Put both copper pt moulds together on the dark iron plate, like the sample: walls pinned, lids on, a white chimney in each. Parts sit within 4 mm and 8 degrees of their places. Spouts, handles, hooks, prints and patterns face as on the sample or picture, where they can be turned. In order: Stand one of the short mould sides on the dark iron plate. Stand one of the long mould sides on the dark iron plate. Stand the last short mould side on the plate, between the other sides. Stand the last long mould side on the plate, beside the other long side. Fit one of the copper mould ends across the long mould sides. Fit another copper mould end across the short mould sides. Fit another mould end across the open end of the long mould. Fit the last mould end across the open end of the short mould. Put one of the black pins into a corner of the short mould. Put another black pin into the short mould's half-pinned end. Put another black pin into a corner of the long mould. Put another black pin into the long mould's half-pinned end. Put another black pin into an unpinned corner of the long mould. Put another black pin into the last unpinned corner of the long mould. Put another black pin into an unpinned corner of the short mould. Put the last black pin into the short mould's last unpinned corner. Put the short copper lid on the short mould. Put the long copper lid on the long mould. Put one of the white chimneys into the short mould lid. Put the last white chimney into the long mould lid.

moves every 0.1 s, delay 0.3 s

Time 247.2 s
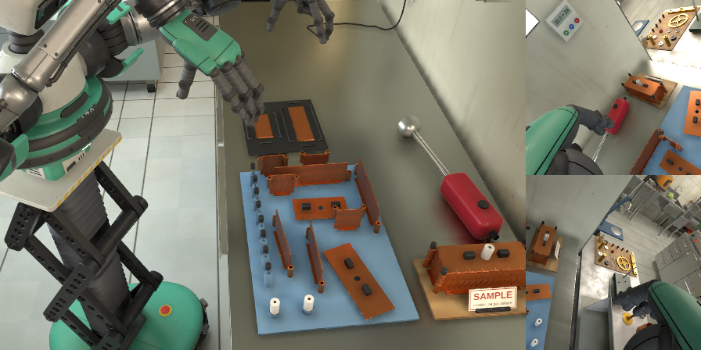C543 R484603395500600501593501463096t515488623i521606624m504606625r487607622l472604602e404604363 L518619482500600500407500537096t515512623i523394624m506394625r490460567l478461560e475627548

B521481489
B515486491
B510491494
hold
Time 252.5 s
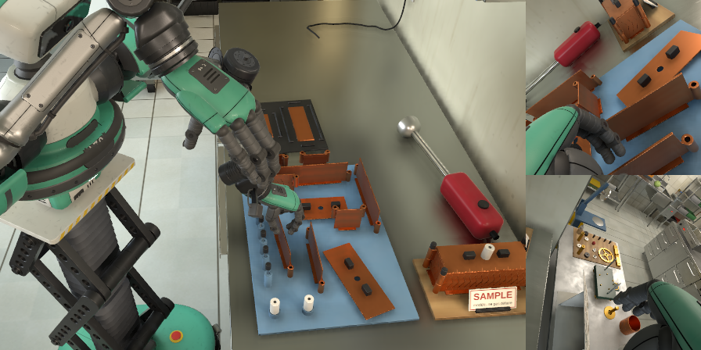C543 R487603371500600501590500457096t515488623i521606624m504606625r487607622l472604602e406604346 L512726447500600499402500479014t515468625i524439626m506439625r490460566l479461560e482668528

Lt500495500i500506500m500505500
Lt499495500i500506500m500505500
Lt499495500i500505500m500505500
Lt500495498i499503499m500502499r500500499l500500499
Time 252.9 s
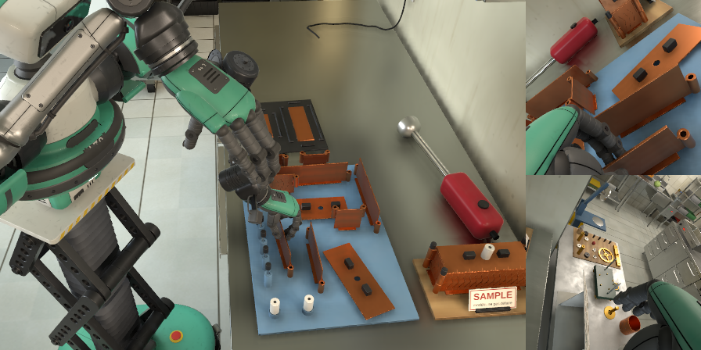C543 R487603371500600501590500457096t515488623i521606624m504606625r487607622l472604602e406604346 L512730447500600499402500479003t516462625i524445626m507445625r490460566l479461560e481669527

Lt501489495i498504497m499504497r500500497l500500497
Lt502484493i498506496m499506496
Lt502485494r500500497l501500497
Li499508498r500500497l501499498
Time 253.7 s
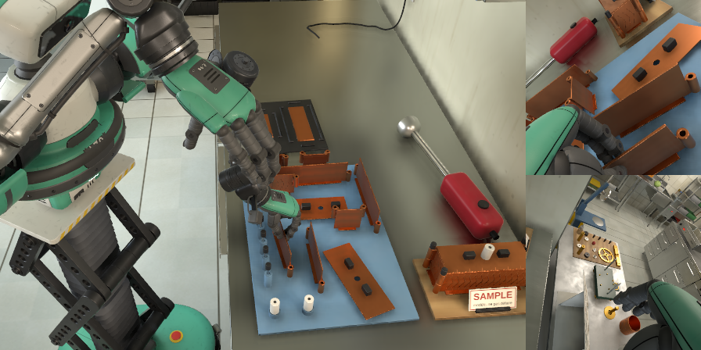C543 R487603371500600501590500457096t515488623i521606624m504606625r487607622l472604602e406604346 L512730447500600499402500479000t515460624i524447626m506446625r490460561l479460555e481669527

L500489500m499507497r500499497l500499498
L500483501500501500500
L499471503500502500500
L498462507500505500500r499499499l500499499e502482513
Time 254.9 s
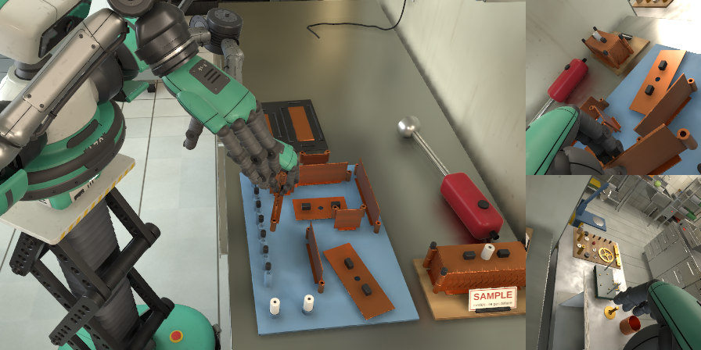C543 R488603371500600501590500457096t515488623i521606624m504606625r487607622l472604602e406604346 L508703466501600499404501527000t515460624i523447625m506447625r490457556l478458551e466647557

L493496541499530500500
L495498536499526500500
L496499534499524500500
L497501534500524500500
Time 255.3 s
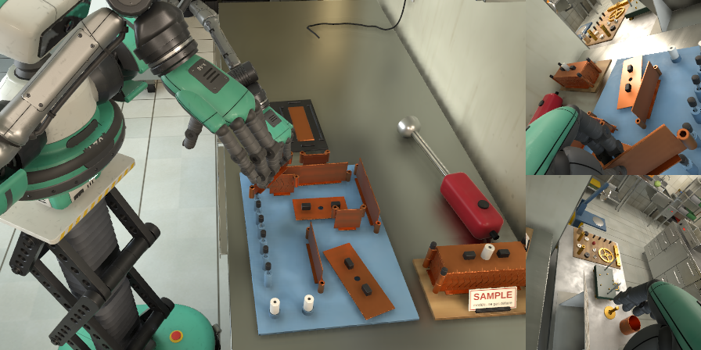C543 R487603371500600501590500457096t515488623i521606624m504606625r487607622l472604602e406604346 L504701485501600499427502568000t515460624i523447625m506447625r490457556l478458551e441631570

L496501534500524500500
L494502535499526500500
L493503540499530500500
L492503544499534500500
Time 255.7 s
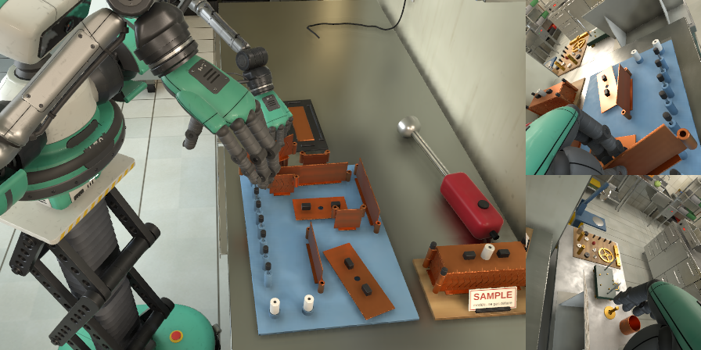C543 R487603371500600501590500457096t515488623i521606624m504606625r487607622l472604602e406604346 L503701499501600498454502589000t515460624i523447625m506447625r490457556l478458551e431626572

L492504545499535500500
L492505545499535500500
L492506546500535500500
L492507546501535501500
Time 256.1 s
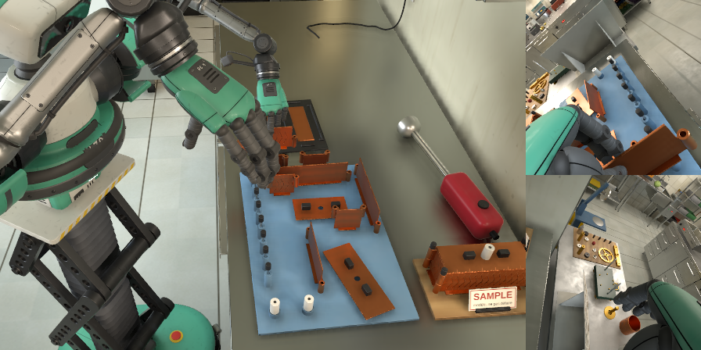C543 R487603371500600501590500457096t515488623i521606624m504606625r487607622l472604602e406604346 L500702516501600495498505600000t515460624i523447625m506447625r490457556l478458551e429630573

L492508545501535501500
L491509545501535501500
L491510546501534501500
L492511546501534501500
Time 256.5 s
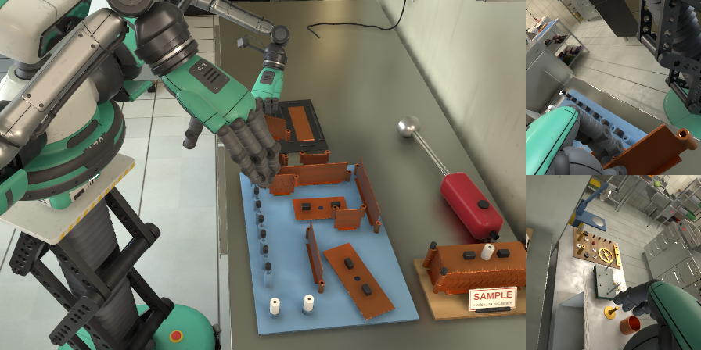C543 R487603371500600501590500457096t515488623i521606624m504606625r487607622l472604602e406604346 L496705535499600495546505589000t515460624i523447625m506447625r490457556l478458551e435633572

L492513545501534501500
L492515544501534501500
L492518543502533501500t501487495m500507496
L493521538502529501500
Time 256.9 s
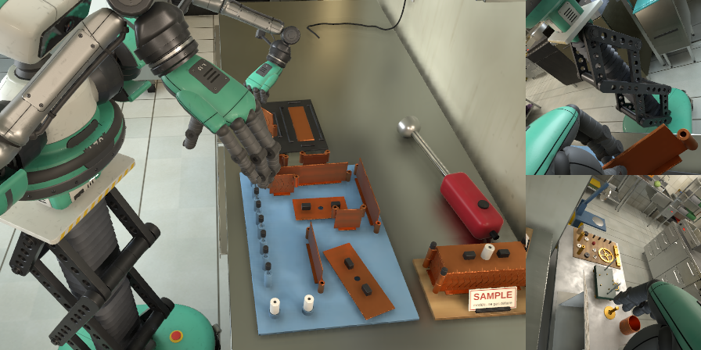C543 R487603371500600500590500457096t515488623i521606624m504606625r487607622l472604602e406604346 L493710554497600495582506557000t515460624i523447625m506447625r490457556l478458551e441634571

L495524530502522501500
L497523520502515501500
L498519510502508500500
L499512503501503500500
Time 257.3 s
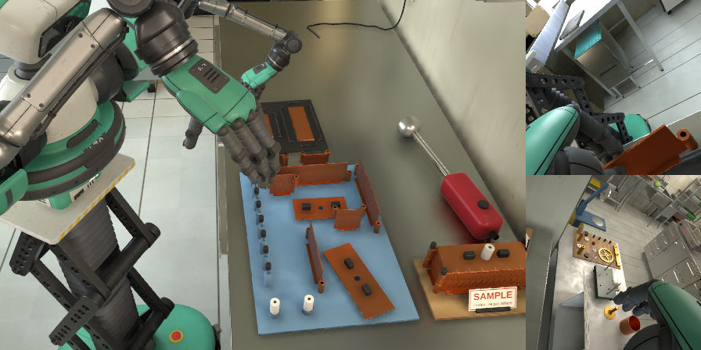C543 R487603371500600500590500457096t515488623i521606624m504606625r487607622l472604602e406604346 L491718570495600497598506520000t515460624i523447625m506447625r490457556l478458551e445636570

hold
hold
L500499500
hold
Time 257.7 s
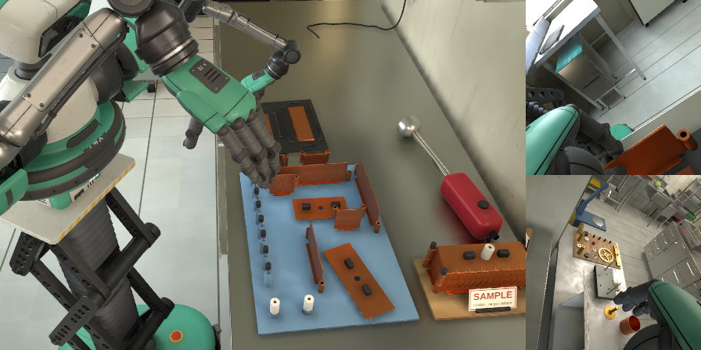C543 R488603371500600500590500457096t515488623i521606624m504606625r487607622l472604602e406604346 L490724572494600498599506513000t515460624i523447625m506447625r490457556l478458551e447638569

L500501500
L500504500
L500506500
L500507500
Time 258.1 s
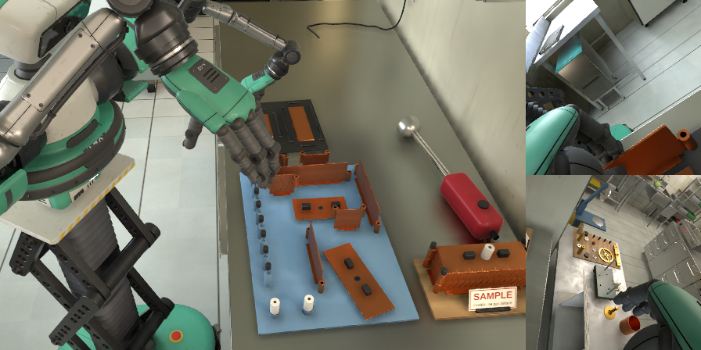C543 R487603371500600500590500457096t515488623i521606624m504606625r487607622l472604602e406604346 L490725573494600499599506513000t515460624i523447625m506447625r490457556l478458551e447638569

L499507500500501499500
L499507500
L499506500
L500505500
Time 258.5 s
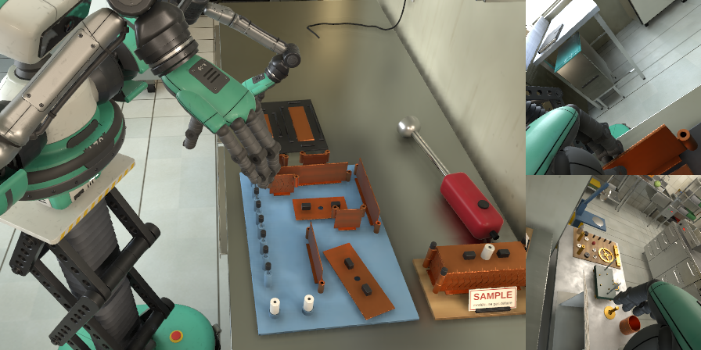C543 R488603371500600500590500457096t515488623i521606624m504606625r487607622l472604602e406604346 L490728573495600499599506513000t515460624i523447625m506447625r490457556l478458551e448638568

L500503500
hold
hold
L500501500t501492498i499504499m500504498
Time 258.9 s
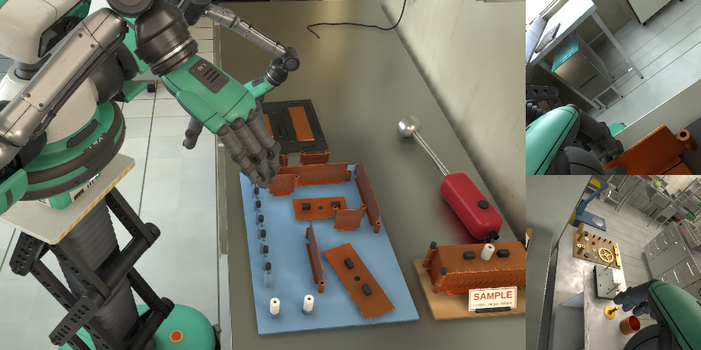C543 R487603371500600500590500457096t515488623i521606624m504606625r487607622l472604602e406604346 L490730573495600498599505513000t515460624i523447625m506447625r490457556l478458551e449639568

L500502500t500499500i500501500m500501500
L500501500t500501500i500499500m500499500
L500499500t500501500i500498500m500498500
L500492500t500501500i500497500m500497500
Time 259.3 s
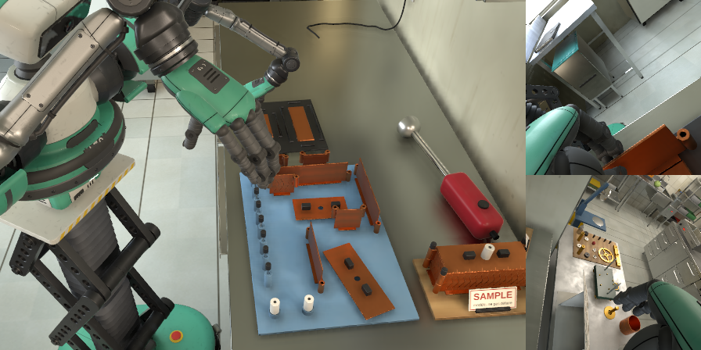C543 R487603371500600501590500457096t515488623i521606624m504606625r487607622l472604602e406604346 L490730573495600499599505513000t515461624i523447626m506447625r490457556l478458551e450639568

L500484500t500502500i500497500m500497500
L500475500t500508500i500492500m500492500r500501502l500501501e489497506
L501469497500498500500t500513500i500487500m500487500r500502506l501502505
L506472489500492500500i500488500m500488500r500501504l500501504
